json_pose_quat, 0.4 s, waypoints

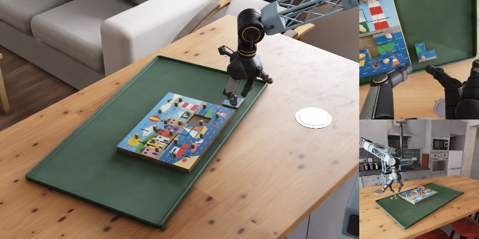R 641 -402 70, 14 -10 -98, -31 -95 6, 32, tips 0 -29 176, 30 125 157, 0 26 178, -30 123 158. Base. Camera 73 1161 1160, 37 -73 -58, -90 -44 -3
{"arm": {"position": [0.641, -0.402, 0.070], "rotation": [0.041, 0.984, -0.154, 0.076], "gripper": 0.032, "thumb": [0.000, -0.029, 0.176], "index": [0.030, 0.125, 0.157], "middle": [0.000, 0.026, 0.178], "ring": [-0.030, 0.123, 0.158]}, "base": [0.000, 0.000, 0.000]}

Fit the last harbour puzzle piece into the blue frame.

{"arm": {"position": [0.637, -0.415, 0.070], "rotation": [0.044, 0.981, -0.177, 0.063], "index": [0.030, 0.124, 0.158], "middle": [0.000, 0.025, 0.178], "ring": [-0.030, 0.125, 0.157]}, "base": [0.001, 0.000, 0.000]}
